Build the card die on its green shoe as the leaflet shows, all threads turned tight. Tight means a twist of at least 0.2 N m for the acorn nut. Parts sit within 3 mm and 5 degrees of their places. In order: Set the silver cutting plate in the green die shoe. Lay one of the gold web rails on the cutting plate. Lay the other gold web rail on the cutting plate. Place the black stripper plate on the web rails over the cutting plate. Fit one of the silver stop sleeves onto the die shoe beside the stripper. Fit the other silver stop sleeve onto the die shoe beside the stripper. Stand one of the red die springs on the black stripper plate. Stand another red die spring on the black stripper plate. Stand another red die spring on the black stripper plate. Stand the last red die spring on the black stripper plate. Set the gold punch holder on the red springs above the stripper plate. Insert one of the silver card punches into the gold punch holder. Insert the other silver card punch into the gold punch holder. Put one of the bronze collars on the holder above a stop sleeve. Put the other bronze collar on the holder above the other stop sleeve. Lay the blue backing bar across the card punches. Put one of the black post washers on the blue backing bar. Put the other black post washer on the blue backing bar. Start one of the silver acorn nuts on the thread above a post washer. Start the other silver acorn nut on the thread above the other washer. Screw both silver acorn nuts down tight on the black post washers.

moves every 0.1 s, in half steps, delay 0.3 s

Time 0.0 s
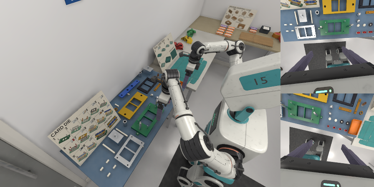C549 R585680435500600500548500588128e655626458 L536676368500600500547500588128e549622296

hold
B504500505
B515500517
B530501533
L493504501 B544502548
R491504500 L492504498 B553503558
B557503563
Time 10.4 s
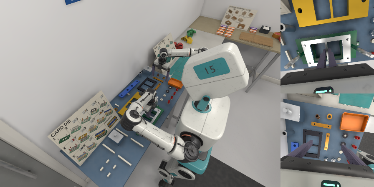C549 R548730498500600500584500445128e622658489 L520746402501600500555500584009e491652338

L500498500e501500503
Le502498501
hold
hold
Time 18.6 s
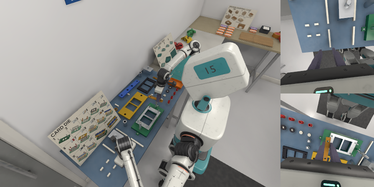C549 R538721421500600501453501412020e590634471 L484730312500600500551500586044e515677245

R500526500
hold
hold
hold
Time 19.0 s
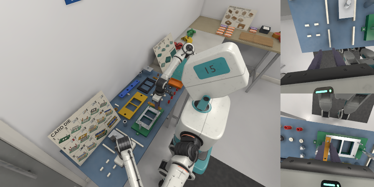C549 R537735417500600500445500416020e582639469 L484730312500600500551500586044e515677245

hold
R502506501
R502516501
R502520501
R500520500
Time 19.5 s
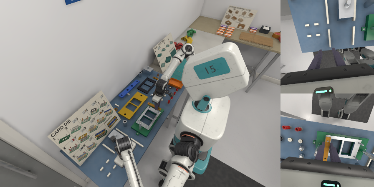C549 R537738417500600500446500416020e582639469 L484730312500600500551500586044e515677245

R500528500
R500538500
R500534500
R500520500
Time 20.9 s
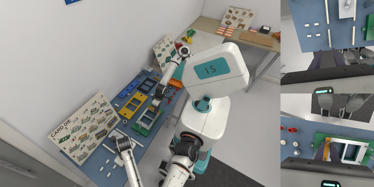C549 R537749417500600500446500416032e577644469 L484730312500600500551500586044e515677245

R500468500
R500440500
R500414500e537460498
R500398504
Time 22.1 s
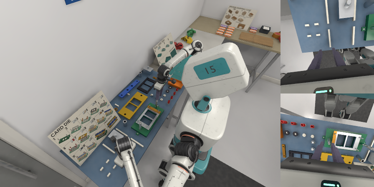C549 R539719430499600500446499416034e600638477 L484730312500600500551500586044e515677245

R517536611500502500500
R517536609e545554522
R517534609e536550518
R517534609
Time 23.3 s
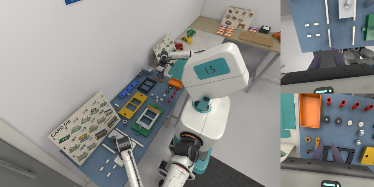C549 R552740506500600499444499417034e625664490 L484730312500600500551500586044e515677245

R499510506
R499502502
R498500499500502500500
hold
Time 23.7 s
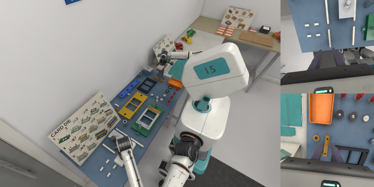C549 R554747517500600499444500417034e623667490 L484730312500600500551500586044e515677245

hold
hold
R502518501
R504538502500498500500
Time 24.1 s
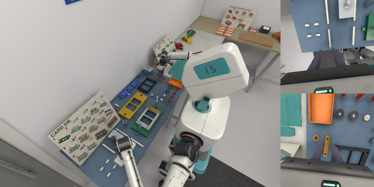C549 R554748517500600500443500418034e622667490 L484730312500600500551500586044e515677245

R504542502
R502534501
R501520498
hold
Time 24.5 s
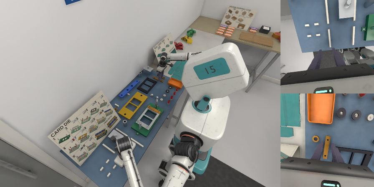C549 R554753518500600500443500417034e622668491 L484730312500600500551500586044e515677245

hold
hold
R500500500500500500466
hold
hold
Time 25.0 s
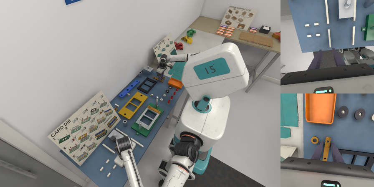C549 R554757517500600500444500417034e622669491 L484730312500600500551500586044e515677245

hold
hold
hold
R500488500
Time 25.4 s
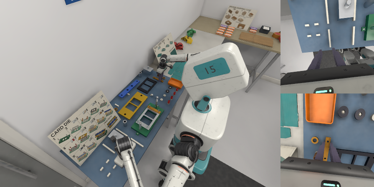C549 R554757517500600500444500417020e622669491 L484730312500600500551500586044e515677245

R500466500
R496438494
R493414483e509470495
R486418455e507468495
R476442419e503474495
R470462398e493480496
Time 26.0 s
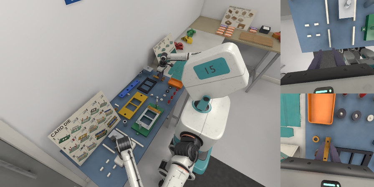C549 R554750517500600500444500417020e623668491 L484730312500600500551500586044e515677245

R467466392e484478496
R467468390e476476495
R467470390e468474493
R467468392e460472491
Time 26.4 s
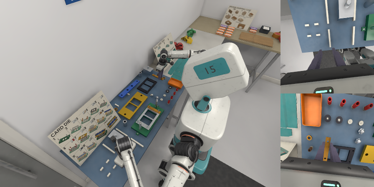C549 R549736502500600500444501417020e623662489 L484730312500600500551500586044e515677245

R467468390e454468489
R467468390e448466483
R467468392499498502500e444466479
R467468392e439464474
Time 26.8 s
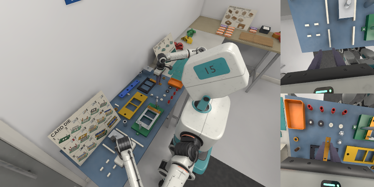C549 R542729478500600500444501417020e616656488 L484730312500600500551500586044e515677245

R469470391
R467476390
R466484389
R466492387
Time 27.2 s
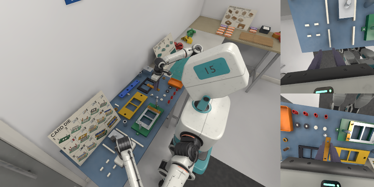C549 R536723457500600501444501417020e603648483 L484730312500600500551500586044e515677245

R466498387e425474440
R466500387
R466500387500498500500
R466500387
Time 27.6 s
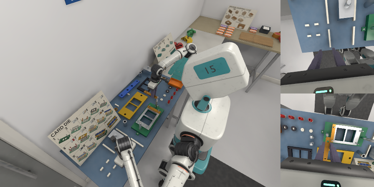C549 R528718429500600501444501417020e587642474 L484730312500600500551500586044e515677245

R466500389
R467504392
R469516395
R476540419
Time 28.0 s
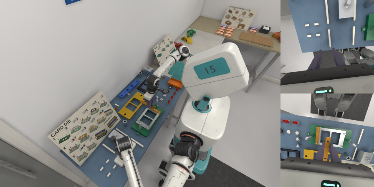C549 R520719404501600501445501416020e570638458 L484730312500600500551500586044e515677245

R488574461
R496582494
R500564504
R501536503
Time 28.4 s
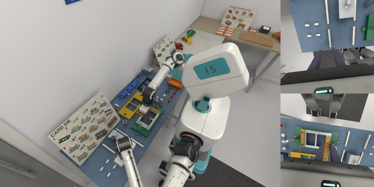C549 R514723382501600501445501416020e557640440 L484730312500600500551500586044e515677245

hold
hold
hold
hold
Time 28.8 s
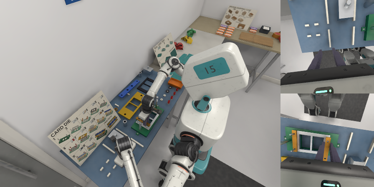C549 R513737381500600500445500416020e554646440 L484730312500600500551500586044e515677245

R500508500
R502518501
R502520501
R500520500499498502500
R500530500
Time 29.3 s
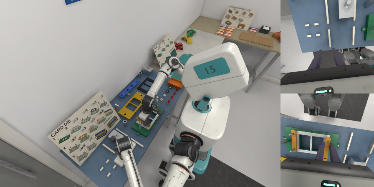C549 R513738381500600500445500416020e554647440 L484730312500600500551500586044e515677245

R500540500500500500500e492514494
R500532500e493510492
R500518500
R500508500
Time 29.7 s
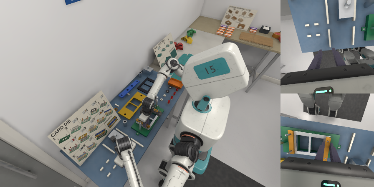C549 R514742381500600500446500416020e553649440 L484730312500600500551500586044e515677245

hold
hold
R500500500
hold
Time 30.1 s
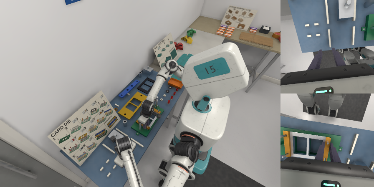C549 R514749381500600500446500416020e551651439 L484730312500600500551500586044e515677245

hold
hold
R500500500500500500514
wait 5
R500492500
R500472500
R500446500
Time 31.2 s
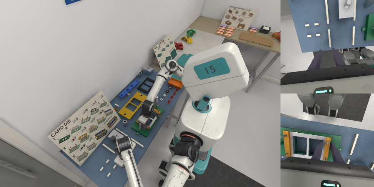C549 R514749381500600500446500416034e551651439 L484730312500600500551500586044e515677245

R500418500
R500400504
R499394515
R501414538
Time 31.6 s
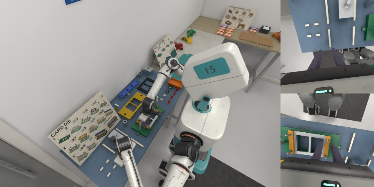C549 R514740381500600500446500416034e553648439 L484730312500600500551500586044e515677245

R505464576
R506506606
R505524616
R506526614
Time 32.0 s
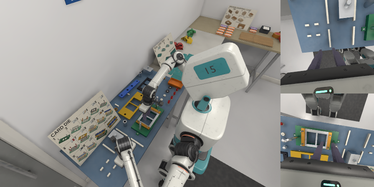C549 R514721385500600500446500416034e559639443 L484730312500600500551500586044e515677245

R507524613
R506524614501502498500
R505526616e548518553
R506526614
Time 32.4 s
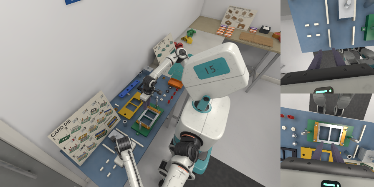C549 R515725412500600500446500416034e569642460 L484730312500600500551500586044e515677245

R506524614
R506524614
R506524614
R507524613
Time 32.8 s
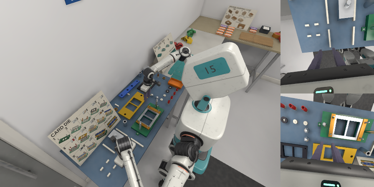C549 R517730438501600499445500417034e579647473 L484730312500600500551500586044e515677245

R504524614
R504524614
R506524614e518520513
R505526612
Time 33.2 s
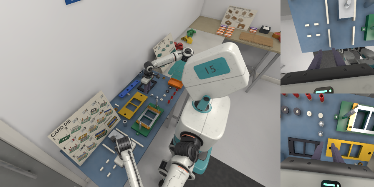C549 R518736463501600499445500417034e588654480 L484730312500600500551500586044e515677245

R504528605502502501500
R504530587
R503530557
R501524530
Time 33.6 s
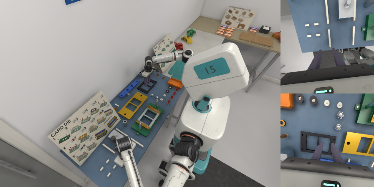C549 R519741488501600499445500417034e592659484 L484730312500600500551500586044e515677245

R499512511
hold
hold
R500500500
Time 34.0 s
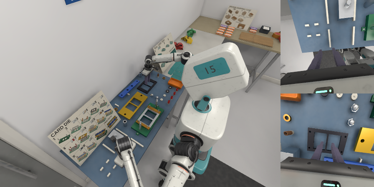C549 R520747499501600499444500417034e592664485 L484730312500600500551500586044e515677245

R500508500
R502526501
R504540502
R501540503
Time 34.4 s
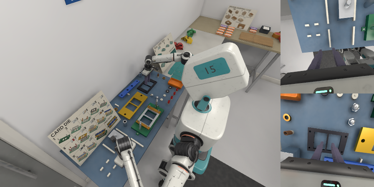C549 R520747499500600500444500417034e592665485 L484730312500600500551500586044e515677245

R502532501
hold
R500504500
hold
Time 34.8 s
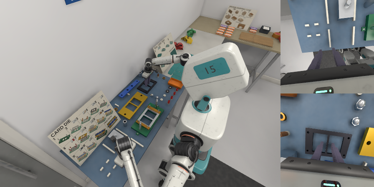C549 R520755499501600500444500417034e591668485 L484730312500600500551500586044e515677245

hold
R500500500500498500466
hold
hold
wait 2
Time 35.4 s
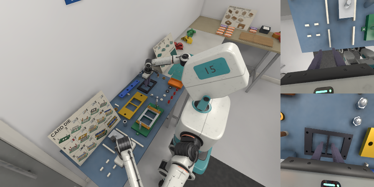C549 R520756499500600500445500417034e591669485 L484730312500600500551500586044e515677245

hold
hold
hold
R500490500
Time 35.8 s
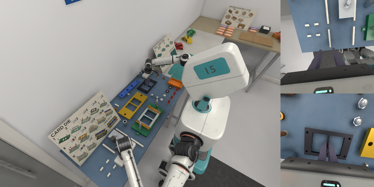C549 R520756499500600500445500417008e591669485 L484730312500600500551500586044e515677245

R500468500
R498440490
R496416467
R499410444e513450495
R499426421e512452493
R500444406e506462492
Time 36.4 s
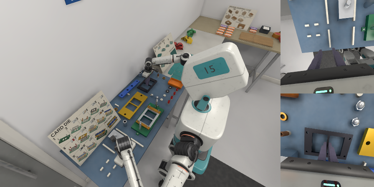C549 R520751499501600500445500417008e592666485 L484730312500600500551500586044e515677245

R501454400e498468490
R500454402e493470488
R500454402e490468484
R500454402e485468481
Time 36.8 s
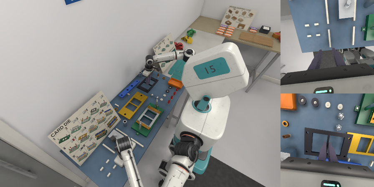C549 R520737483501600501445501417008e594657484 L484730312500600500551500586044e515677245

R500454402e481468479
R500454402e477468475
R500456402e474468471
R501462400500498500500e471470468
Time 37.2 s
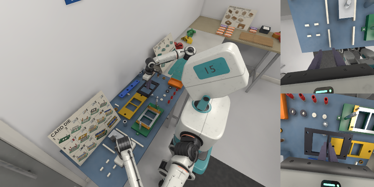C549 R520729464500600500445501417008e592650481 L484730312500600500551500586044e515677245

R501474398e466472465
R501486395e461476461
R499492394e457480456
R501498395e456484454
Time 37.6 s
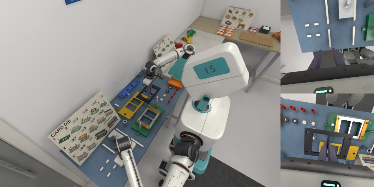C549 R520719440500600501445501416008e586643474 L484730312500600500551500586044e515677245

R501508400e455488451
R501528413497498501500e457498456
R501560445e461516472
R502576474
